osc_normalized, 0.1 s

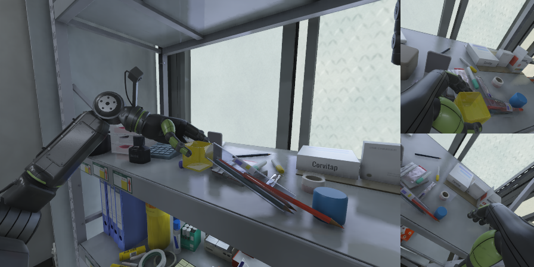R 296 12 1551, 0 0 -100, 100 0 0, 96, tips 15 -12 123, 21 106 124, 4 106 125, -13 107 122, -28 104 102. L 403 312 1407, 0 -85 -53, -100 0 0, 49, tips 15 -12 125, 24 -76 125, 6 -76 125, -10 -43 56, -22 -42 51. Camera 94 61 1496, 78 61 -14, 62 -79 0

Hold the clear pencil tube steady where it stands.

[0.000, 0.000, 0.000, 0.000, 0.000, 0.000, -1.00, 0.000, 0.000, 0.000, 0.000, 0.000, 0.000, 0.000, 0.000, 0.000, 0.000, 0.000, 0.000, 0.000, 0.000, 0.000, 0.000, 0.001, -0.002, -0.110, 0.000, 0.000, 0.28, 0.000, 0.000, 0.000, 0.000, 0.000, 0.000, 0.000, 0.000, 0.000, 0.000, 0.000, 0.000, 0.000, 0.000, 0.000]
